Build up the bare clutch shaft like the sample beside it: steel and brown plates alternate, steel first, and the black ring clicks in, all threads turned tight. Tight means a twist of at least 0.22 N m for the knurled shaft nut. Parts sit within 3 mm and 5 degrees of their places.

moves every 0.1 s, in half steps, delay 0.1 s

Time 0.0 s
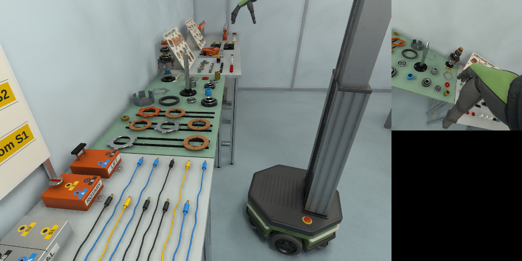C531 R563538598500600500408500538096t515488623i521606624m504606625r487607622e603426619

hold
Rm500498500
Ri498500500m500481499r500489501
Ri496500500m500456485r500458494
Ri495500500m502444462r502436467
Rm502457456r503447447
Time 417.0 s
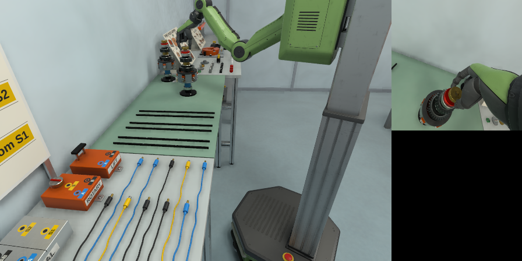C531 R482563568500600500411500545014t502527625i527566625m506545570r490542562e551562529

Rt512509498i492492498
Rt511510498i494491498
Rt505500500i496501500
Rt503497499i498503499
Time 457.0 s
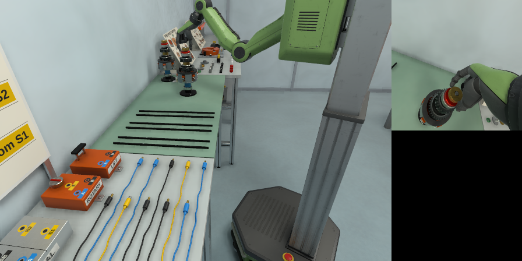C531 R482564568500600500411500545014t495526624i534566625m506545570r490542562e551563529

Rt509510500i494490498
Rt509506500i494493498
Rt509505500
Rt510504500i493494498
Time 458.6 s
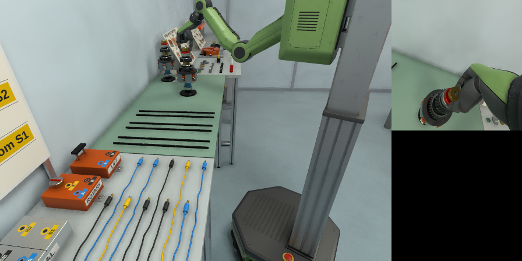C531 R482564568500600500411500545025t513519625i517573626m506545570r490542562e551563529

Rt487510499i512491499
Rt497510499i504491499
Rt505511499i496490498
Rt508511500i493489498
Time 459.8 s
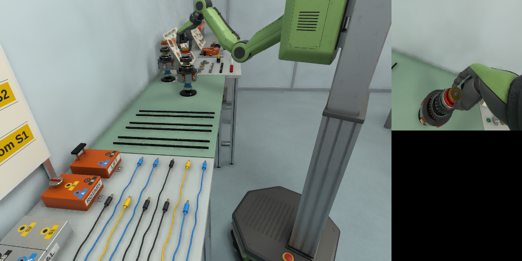C531 R482564568500600500411500545015t503525625i525567626m506545570r490542562e551563529

Ri495491498
Rt505499500i496501500
Rt503496500i498504500
Rt502496500
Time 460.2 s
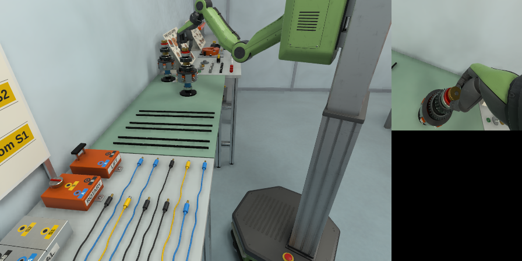C531 R482564568500600500411500545020t513522625i515570626m506545570r490542562e551563529

Rt496498500i505503500
R500500500t487501500i512499500
Rt482506500i518494500
Rt483509500i515491500
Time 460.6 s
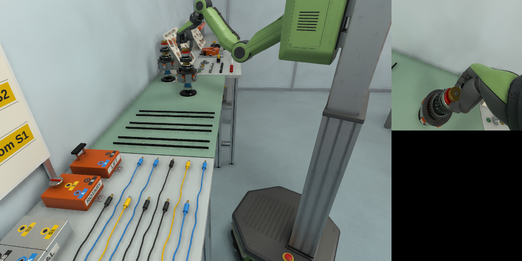C531 R482564568500600500411500545025t510519625i520573626m506545570r490542562e551563529

Rt492510499i507491499
Rt502511500i499490499
Rt508512500i494489498
Rt510507500
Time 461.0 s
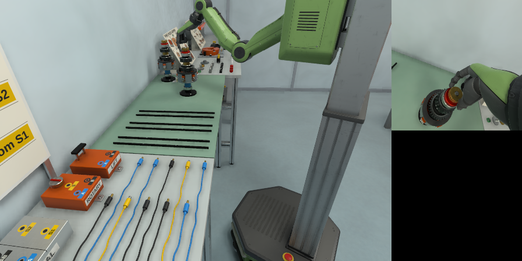C531 R482564568500600500411500545010t495529624i533563625m506545570r490542562e551563529

Ri494493498
Rt510505500i494493498
Rt510504499i493494497
Rt511505499i492495497
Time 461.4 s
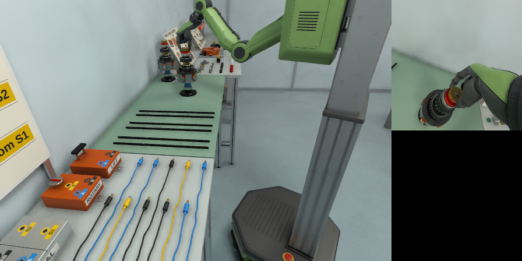C531 R482564568500600500411500545009t499530625i531563626m506545570r490542562e551563529

Rt513505498i491495497
Rt513507498i491494497
Rt513508498i492492498
Rt511510498i493491498
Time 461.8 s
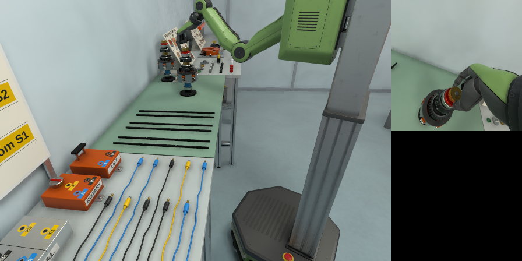C531 R482564568500600500411500545017t506524624i522568625m506545570r490542562e551563529

Rt506500500i495501500
Rt504498500i498503500
Rt502496500i499504500
R500500500t498497500i502503500
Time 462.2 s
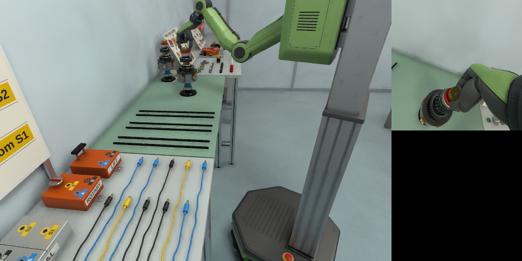C531 R482564568500600500411500545022t514521625i515571626m506545570r490542562e551563529

Rt490499500i509500500
Rt483504500i516496500
Rt482509500i518492500
Rt489510500i511491500
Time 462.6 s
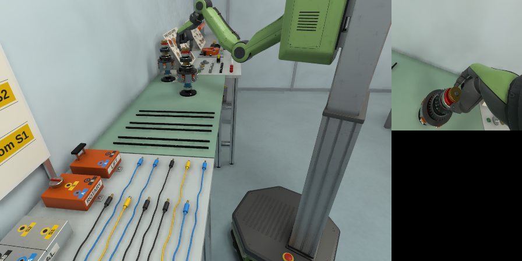C531 R482564568500600500411500545025t509519625i520573626m506545570r490542562e551563529

Rt498511500i502490499
Rt506511500i495489498
Rt508511500i493489498
Rt509507500i494493498
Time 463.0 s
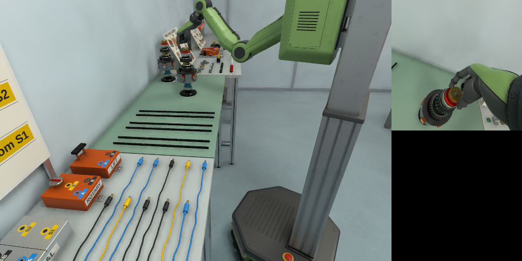C531 R482564568500600500411500545010t495529625i533562625m506545570r490542562e551563529

Rt510505500i494493498
Rt511504499i493494497
Rt512504499i492495497
Rt513505499i491495497
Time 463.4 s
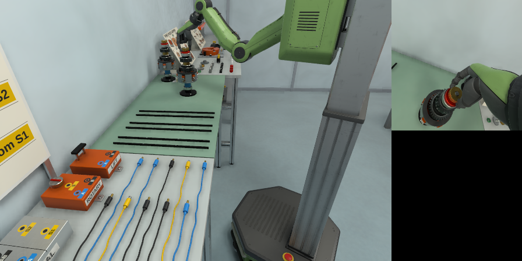C531 R482564568499600500411499545010t498529624i530563626m506545570r490542562e551563529

Rt514506499i491494498
Rt515508499i492493498
Rt514509498i493492498
Rt512510498
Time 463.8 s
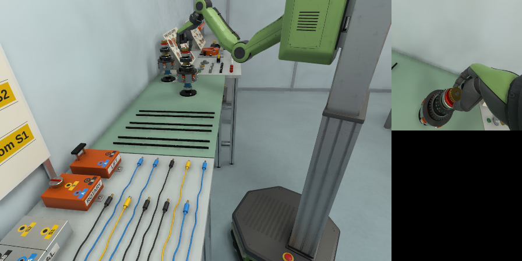C531 R482564567499600500411500545018t505524624i520568626m506545570r490542562e551563529

Rt507499500i496502500
Rt506496500i498505500
Rt503496500i500505500
Rt495498500i507502500
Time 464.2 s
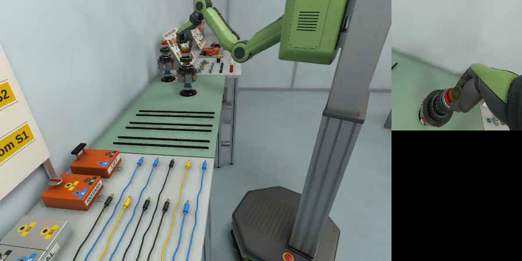C531 R482564567500600500411500545022t513521625i515571626m506545570r490542562e551563529

Rt486502500i514498500
Rt481507500i517493500
Rt485510500i513491500
Rt494510499i505491499
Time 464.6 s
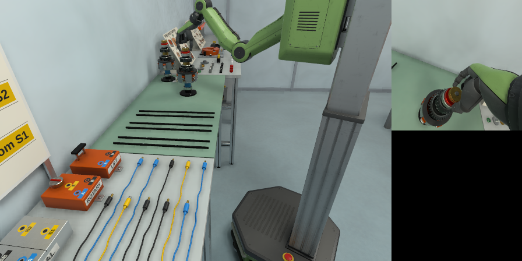C531 R482564568500600500411500545022t502520625i528571626m506545570r490542562e551563529

Rt504512499i498490498
Rt508512500i494489498
Rt509506500i494492498
Rt508504500
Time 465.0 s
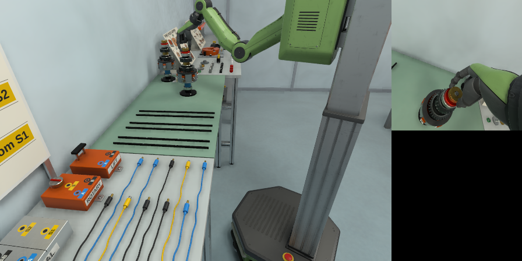C531 R482564568500600500411500545007t497532624i532562625m506545570r490542562e551563529

Rt510504500i494494498
Rt510503500i493494498
Rt512503499i491495497
Rt515504499i491495497
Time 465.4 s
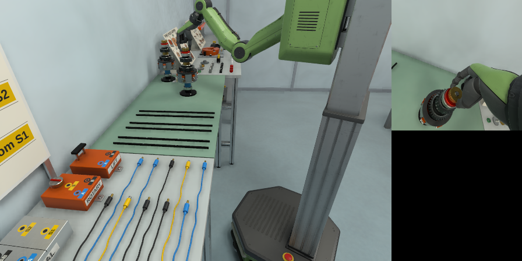C531 R482564568500600500411500545010t498530624i529564626m506545570r490542562e551563529

Rt516505499i491494497
Rt517507499i492493498
Rt515509499i494492498
Rt511498501i495501500
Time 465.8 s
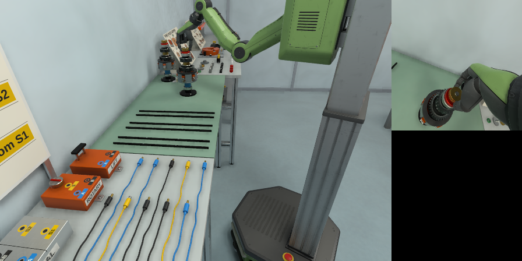C531 R482564568500600500411500545018t505524624i518569625m506545570r490542562e551563529

Rt509496500i497504500
Rt508495500i499505500
Rt499497500i504503500
Rt489500500i511499500
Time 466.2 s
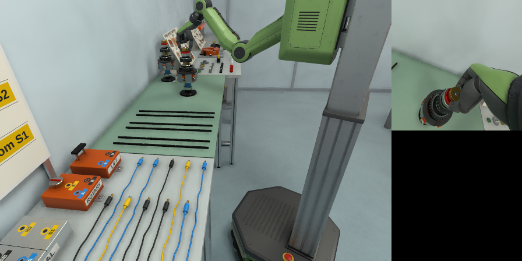C531 R482564567500600500411500545024t515520624i515573625m506545570r490542562e551563529

Rt482505500i517494500
Rt482509500i516491500
R500500500t490510500i509491500
Rt500511500i500490499
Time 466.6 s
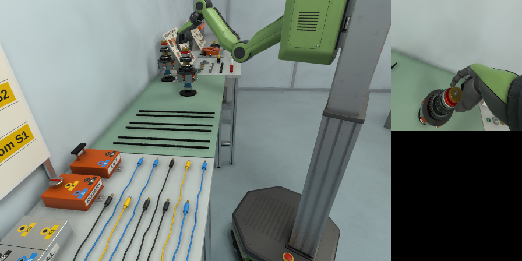C531 R482564568500600500411500545017t496524624i533567626m506545570r490542562e551563529

Rt507512500i494489498
Rt509511500i494490498
Rt509506500i494493498
Rt510505500i494493498
Rt511504499i493494497
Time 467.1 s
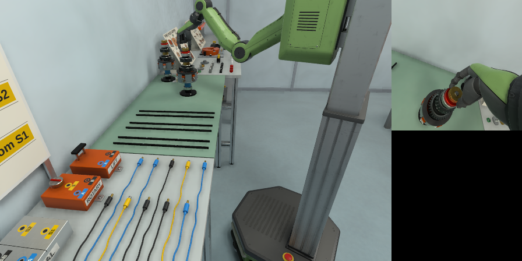C531 R482564568500600500411500545008t497531624i532562626m506545570r490542562e551563529

Rt513504499i492495497
Rt515505499i491495497
Rt516505499i491495498
Rt516506499i491493498
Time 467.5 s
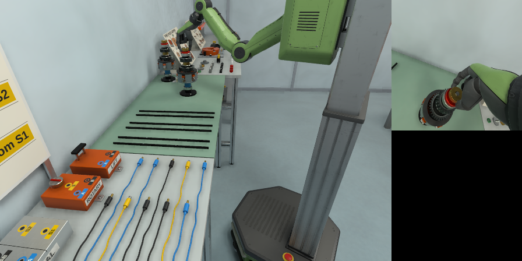C531 R482564567499600500411499545013t499527623i526566625m506545570r490542562e551563529

Rt517507499i493492498
Ri495492498
Rt509506499i497494498
Rt506500500i498501499
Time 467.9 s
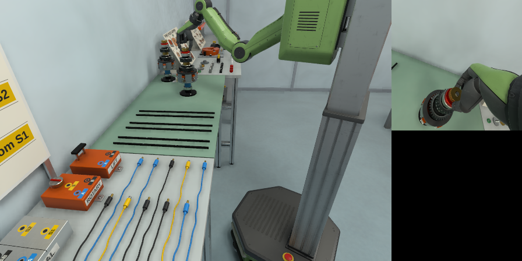C531 R482564567500600500411500545019t509523624i516569626m506545570r490542562e551563529

Rt505496500i499505500
hold
hold
hold
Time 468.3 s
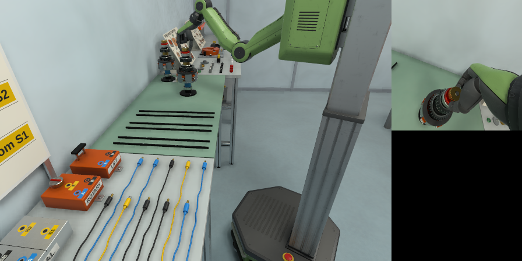C531 R482564568500600500411500545024t515519624i515573625m506545570r490542562e551563529

hold
R500500500
Rm500500502r500499502
Ri500501500r500499504
Rm500500502r500499504
Rt500498500i500503500m500500502
Ri500502500m500500502
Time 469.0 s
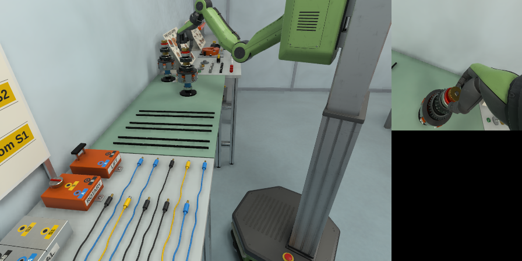C531 R482564568500600500411500545026t515518624i515575625m506544571r490541565e551563529

R500502500
Rm500500501
R500502500m500499501
hold
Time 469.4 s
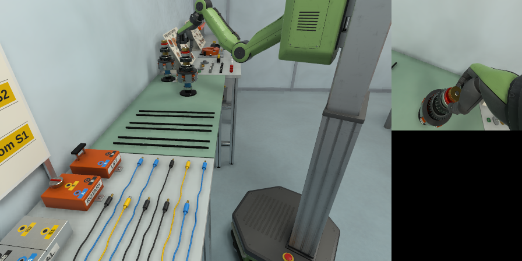C531 R482565568500600500411500545029t515517624i515577625m506544574r490541566e551563529

R500502500
hold
R500502498
R500502498
hold
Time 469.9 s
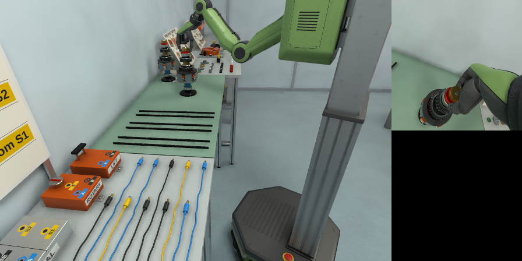C531 R482565568500600500411500545029t515517624i515577625m506543574r490541566e551563529

hold
R500502500
hold
R500502500
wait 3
R500498500t500501501
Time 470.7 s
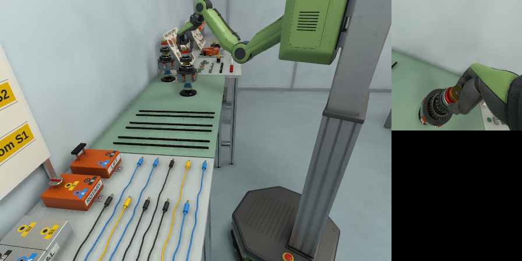C531 R482566568500600500411500545029t515516624i515577625m506543574r490541566e552564529

R500496500
R500494500
R500494500
hold
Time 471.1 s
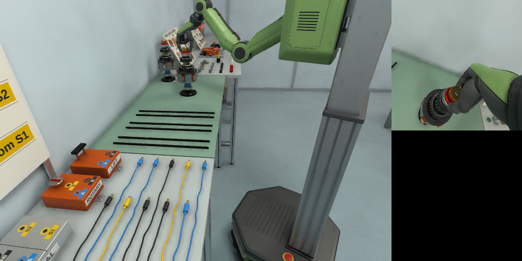C531 R482565568500600500411500545028t515517625i515577625m506543574r490541566e551563529

Rt500500499
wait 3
Rt500504500i500495500
hold
Rt500504500i500495500
